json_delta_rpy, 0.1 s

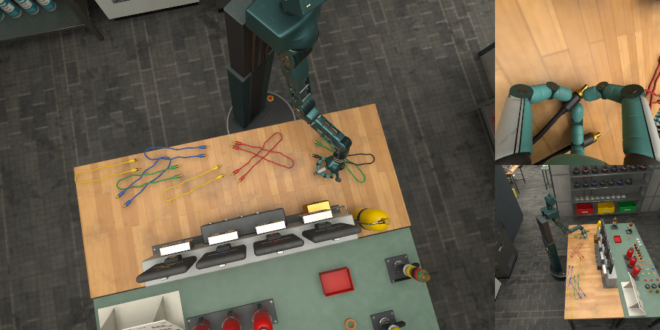R 491 -139 8, -21 -58 -79, -95 -7 30, 19, tips 0 -18 134, 15 9 134, -15 9 134. Base. Camera 327 -520 1482, -9 11 -99, 74 67 0

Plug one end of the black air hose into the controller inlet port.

{"arm": {"position": {"x": 0.1, "y": -0.4, "z": 2.1}, "grip": 0.02}}
